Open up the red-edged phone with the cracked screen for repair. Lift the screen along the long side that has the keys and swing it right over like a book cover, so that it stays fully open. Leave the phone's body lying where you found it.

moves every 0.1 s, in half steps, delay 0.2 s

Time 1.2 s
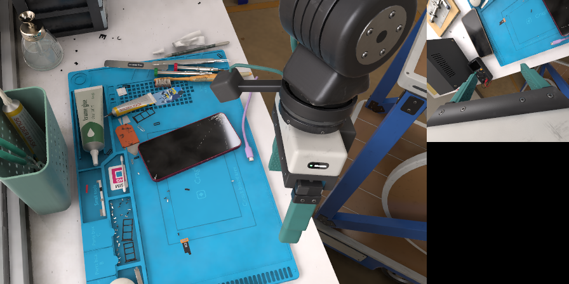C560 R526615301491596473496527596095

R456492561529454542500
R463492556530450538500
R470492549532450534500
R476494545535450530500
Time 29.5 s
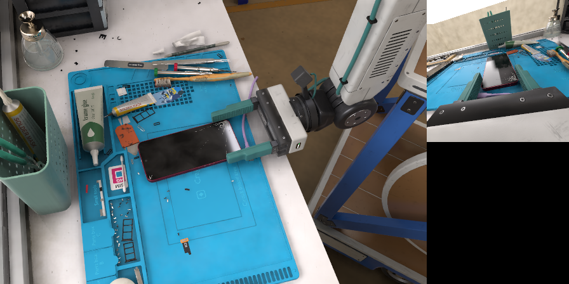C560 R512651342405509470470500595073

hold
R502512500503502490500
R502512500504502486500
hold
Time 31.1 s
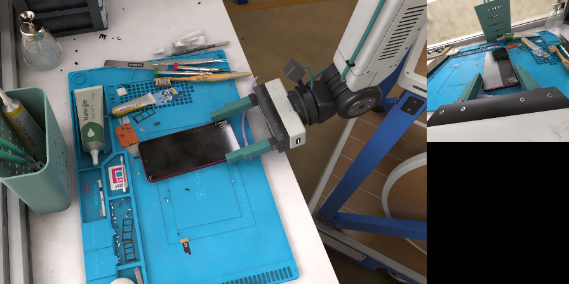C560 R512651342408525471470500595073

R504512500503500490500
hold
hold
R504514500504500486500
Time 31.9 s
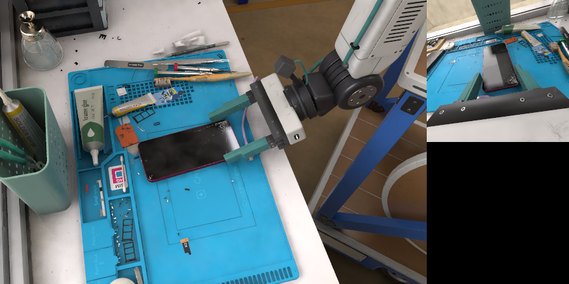C560 R512651342413540472470500595073

hold
hold
R504514500504500486500
R504514499507500477500
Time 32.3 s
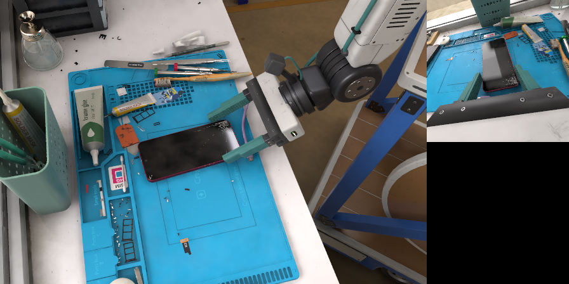C560 R511651342417549474470500595073

R506514501507500473500
R508514501507500477500
R508514501504500482500
R508512501503500490500
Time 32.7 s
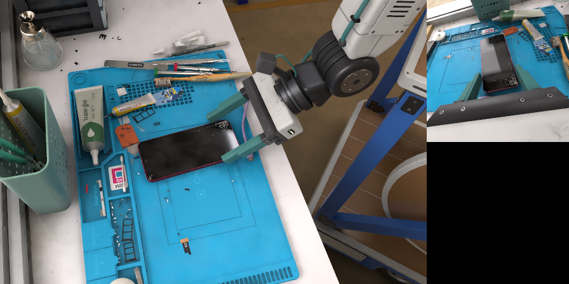C560 R511651342422558476470500595073

hold
hold
R508512501500500496509
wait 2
R508512501500500496500
R506510501497500508500
R504508500494500519500
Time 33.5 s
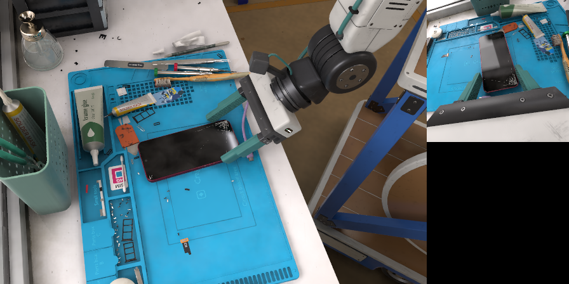C560 R511652342426563477470500595073

R504508502493500527500
R504508502490500529509
R502508500490500531500
R502508500490500529500
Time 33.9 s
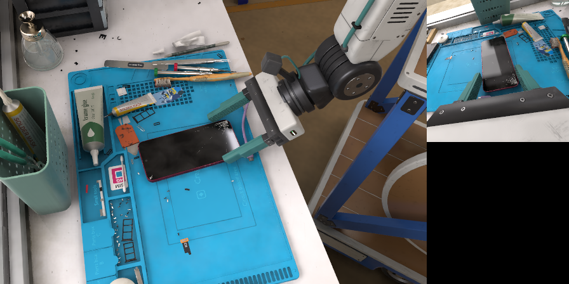C560 R512651342417550474470500595073

R502508500490500529509
R500508500491500527500
R500508500493500523500
R502508500494500517500
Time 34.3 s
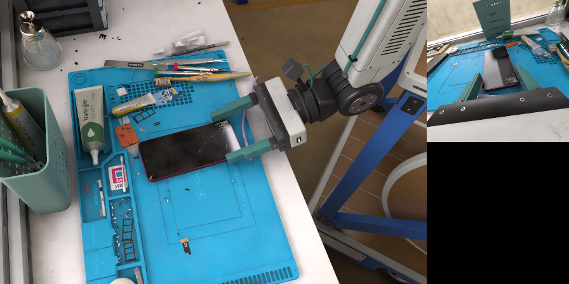C560 R512651342408525471470500595073

R500508500497500510500
R500508500
hold
hold
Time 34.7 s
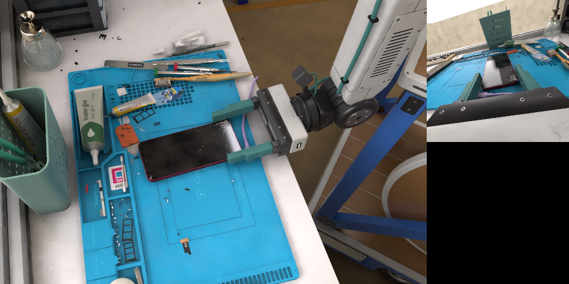C560 R513651342405509470470500595074

R500506502500506498500
R498506502500508498500
R500506502500506498509
hold
hold
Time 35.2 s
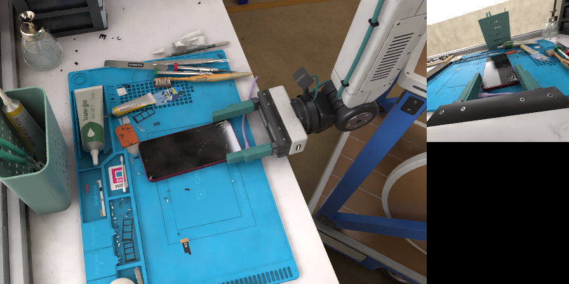C560 R512651342404508472472500596074

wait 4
R500508502
R500512502
R500514500
R500518500
R502520500501502494509
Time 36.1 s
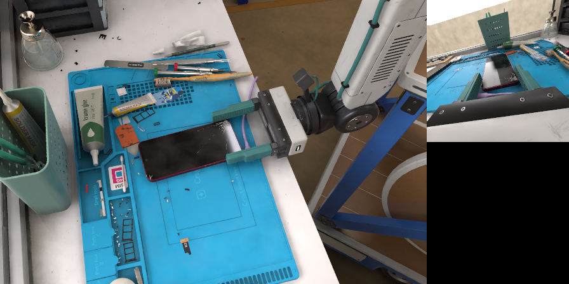C560 R512651342404508473473500596074

R500522500
hold
hold
hold
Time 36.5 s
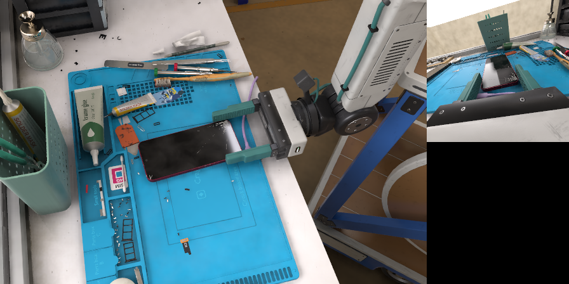C560 R512651342404506474474500597074

hold
hold
R502522500503500492504
hold
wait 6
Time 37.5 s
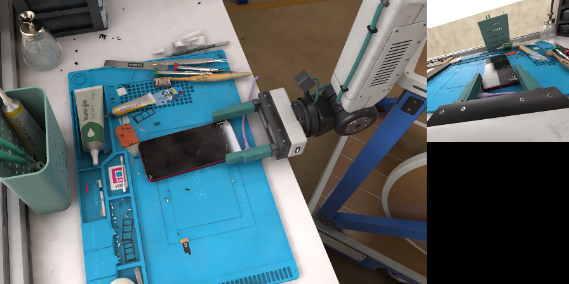C560 R512651342404505474474500597074

hold
hold
R500522500503500488500
R500522500504500486500
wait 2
R500522500504500486500
R500522500504500484500
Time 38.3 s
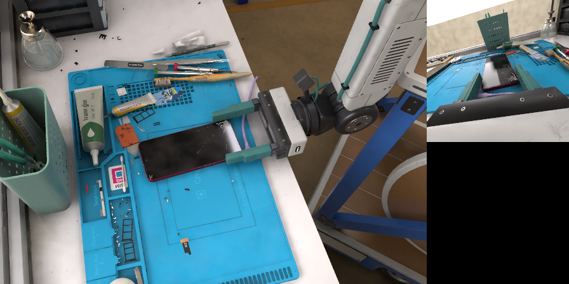C560 R512651342404507474474500596074

hold
hold
R502522502504500486500
R502522500504500482500
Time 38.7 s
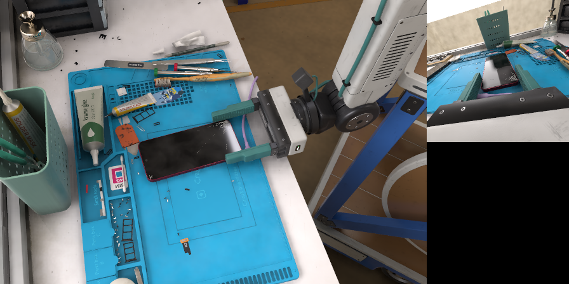C560 R512651342404510474474500596074

hold
hold
R502522500504502484500
R504522500506502481500
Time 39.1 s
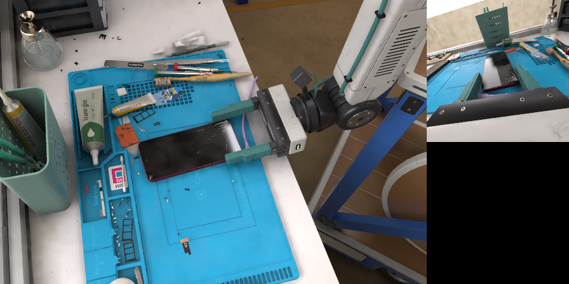C560 R512651342404514474474500596074

hold
R504522500503500488500
hold
hold
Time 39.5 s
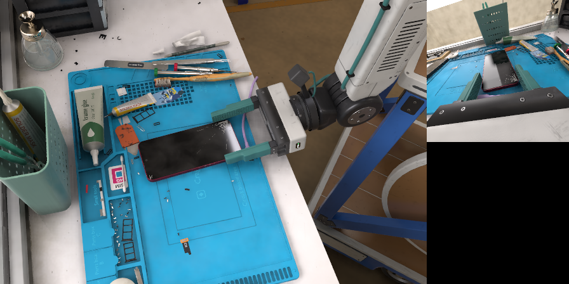C560 R512651342405518474474500596073

R504520500503500490509
R504516500
R504514502501500494500
R504510502500500498500
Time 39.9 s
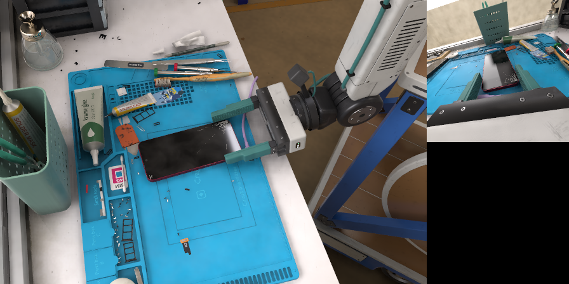C560 R512651342405519474474500596073

R504510502500502504500
R504508502497502510500
R504508502497500510509
R502510502497500508500
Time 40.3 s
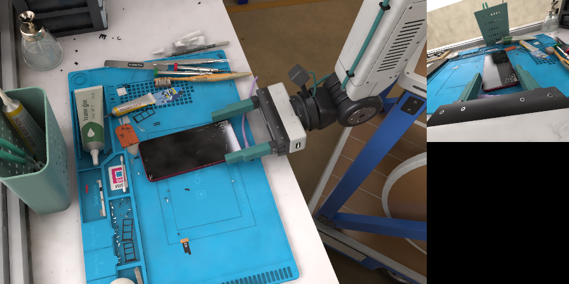C560 R512651342405517474474500596074

R502512502500502504509
R502514502
R502514502500500496500
hold
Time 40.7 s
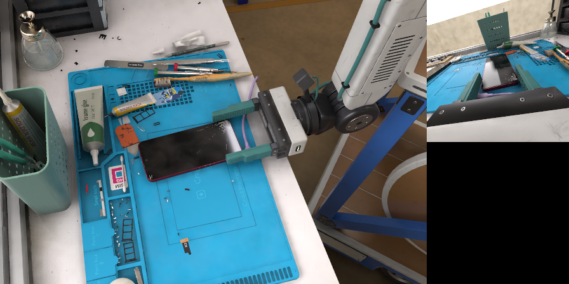C560 R512651342404508474474500597074

hold
R502518502503500494500
R502522502505500493500
R500526500507500491500
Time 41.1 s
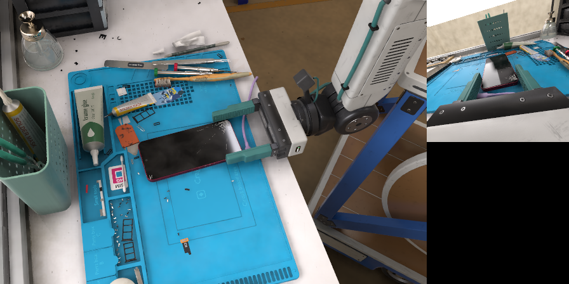C560 R512651342404507474474500596074

R500530500509500489500
R500532500
hold
hold
hold
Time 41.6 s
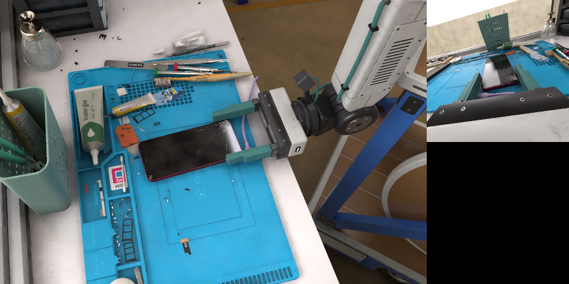C560 R512651342404506474474500596074

hold
R500534500509500489490
hold
hold
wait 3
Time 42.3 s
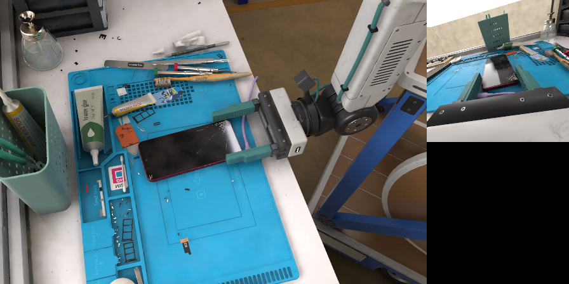C560 R512651342404506474474500596074

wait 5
R502534498
R502534496
R503534494
hold
hold
hold
hold
R503532494510500485500
R503532492
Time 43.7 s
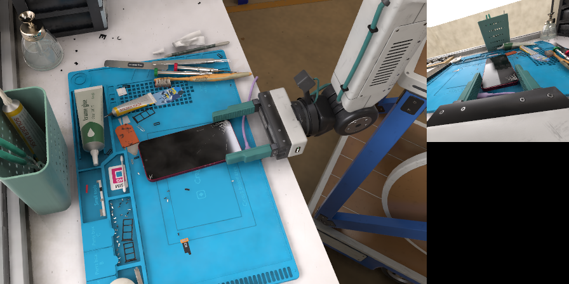C560 R512651342404506474474500596073

R503532492510500485500
hold
hold
R503532492510500487500
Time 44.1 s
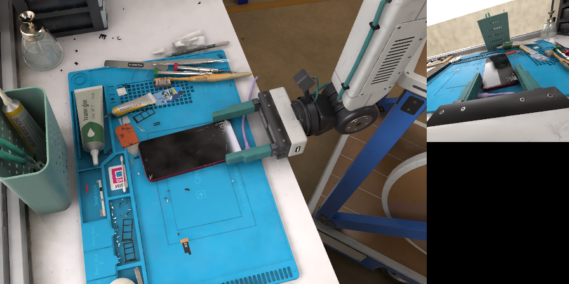C560 R512651342404507474474500596073

R505530495510500485500
hold
hold
R505530493510498485500
R505532493510498483500
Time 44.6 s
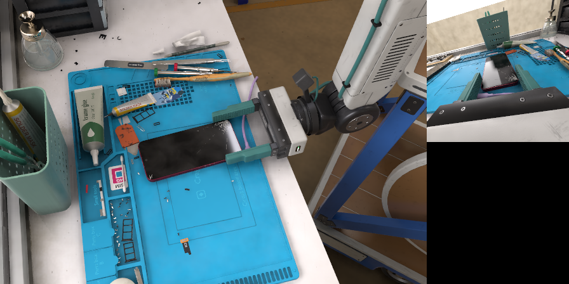C560 R512651342404509474474500597073

hold
R505532493510498487500
hold
hold
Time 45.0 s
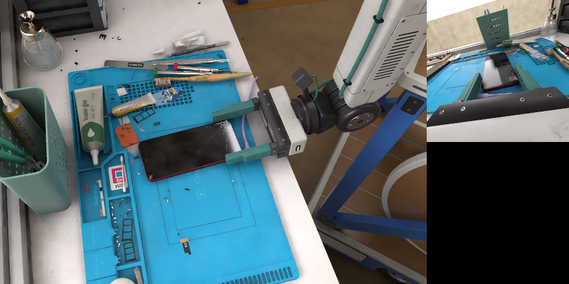C560 R512651342404511474474500597073

R505532493510498483500
R505532495510498481500
hold
R505532495510498487500
hold
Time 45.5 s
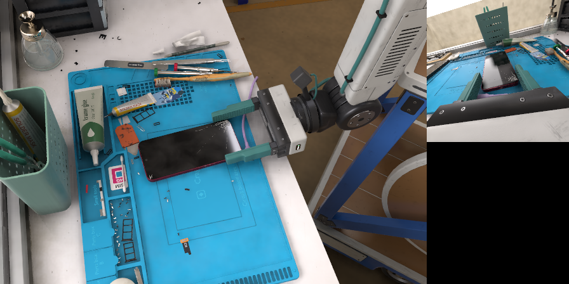C560 R512651342404514474474500597073

hold
R503532494510498483500
R503530494513498477500
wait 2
R505530495509498489500
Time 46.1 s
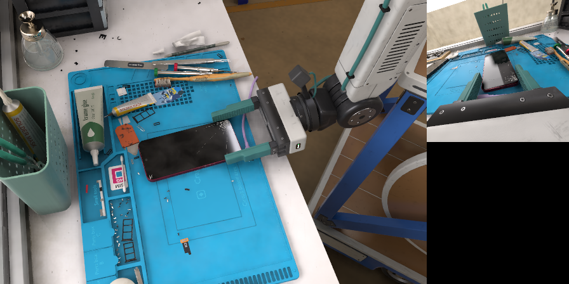C560 R512651342405517474474500597073

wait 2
R503530494510498483500
R503530492513498477500
R505530493513498477500
R505530493511498479500
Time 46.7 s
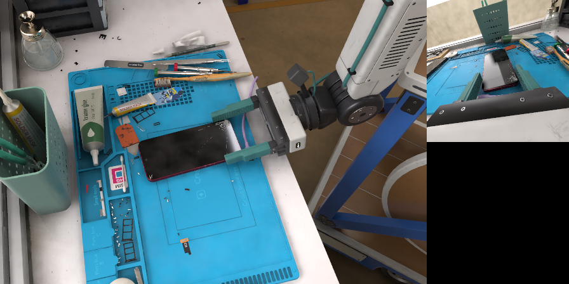C560 R512651342406522475474500597073

R505530493510498483500
hold
hold
R505530495510498483500
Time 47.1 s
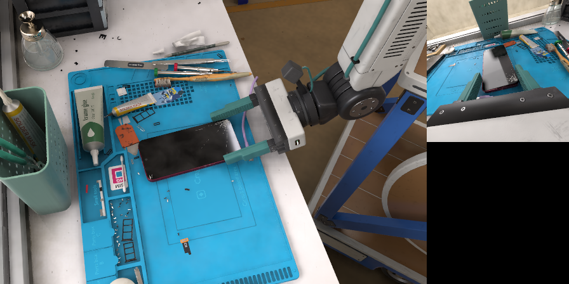C560 R512651342408531475474499597073

R505532495513498475500
R503532494514498471500
R503532494513498473500
hold
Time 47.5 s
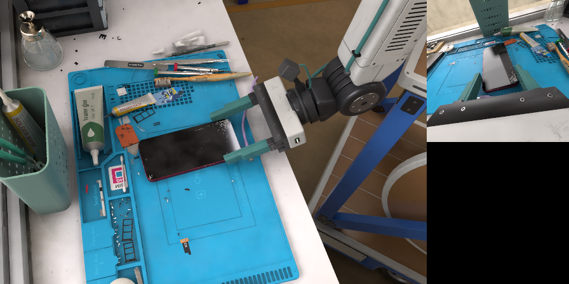C560 R512651342410536475473499596073

R504530497
hold
hold
R505532495510498483500
